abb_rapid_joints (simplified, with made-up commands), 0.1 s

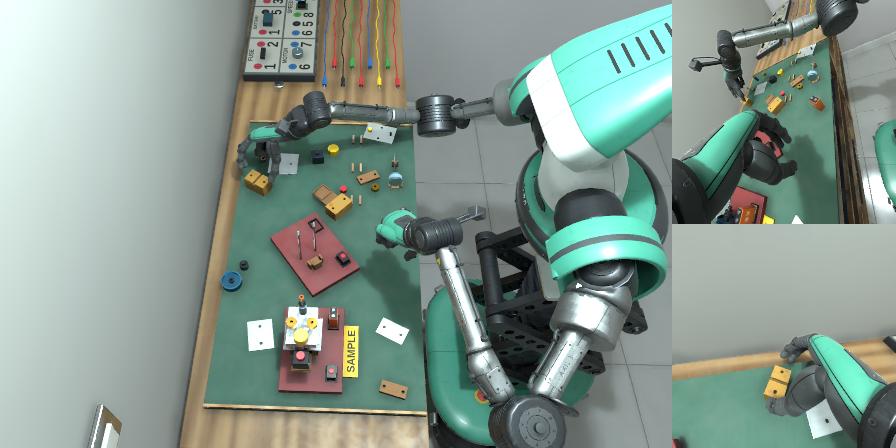R joints 57 21 -27 82 21 -75 64, 704 -166 71, 25 40 -88, 85 -52 1, 66, tips 15 6 124, 23 87 125, 6 87 125, -10 40 67, -21 39 60. L joints 74 60 -54 136 83 -72 12, 379 78 124, 1 0 -100, -50 87 0, 27, tips 15 -26 125, 23 -68 126, 6 -67 125, -10 -40 66, -21 -39 59. Torso joints 217. Base. Camera 497 733 1157, 1 -57 -82, -100 -2 0
T_ROB_R: MoveAbsJ [56.7,21.0,-27.5,82.4,20.7,-75.1,64.0], v10, fine, tool0;
T_ROB_R: g_MoveTo 66.2;
T_ROB_R: Set_thumb [15.1,6.1,124.3];
T_ROB_R: Set_index [23.4,87.1,125.1];
T_ROB_R: Set_middle [6.5,87.5,125.3];
T_ROB_R: Set_ring [-9.9,40.4,66.5];
T_ROB_R: Set_little [-21.4,39.0,59.8];
T_ROB_L: MoveAbsJ [73.7,60.1,-54.5,135.6,82.9,-71.6,11.5], v10, fine, tool0;
T_ROB_L: g_MoveTo 26.7;
T_ROB_L: Set_thumb [15.4,-25.6,124.6];
T_ROB_L: Set_index [23.3,-67.5,125.6];
T_ROB_L: Set_middle [6.1,-67.2,125.3];
T_ROB_L: Set_ring [-9.9,-40.3,66.0];
T_ROB_L: Set_little [-21.0,-38.7,59.3];
Set_torso [217.4];
Set_base [0.0,0.0,0.0];

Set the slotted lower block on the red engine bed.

T_ROB_R: MoveAbsJ [55.2,21.0,-27.6,82.2,20.1,-73.5,64.1], v80, fine, tool0;
T_ROB_R: g_MoveTo 65.9;
T_ROB_R: Set_thumb [15.4,6.3,124.1];
T_ROB_R: Set_middle [6.5,87.6,125.3];
T_ROB_R: Set_ring [-9.3,40.4,66.1];
T_ROB_R: Set_little [-21.1,39.0,59.9];
T_ROB_L: g_MoveTo 26.9;
T_ROB_L: Set_thumb [15.5,-25.1,124.2];
T_ROB_L: Set_middle [6.1,-67.1,125.3];
T_ROB_L: Set_ring [-10.0,-40.0,65.9];
T_ROB_L: Set_little [-20.7,-38.6,59.2];
Set_base [0.2,0.0,0.0];
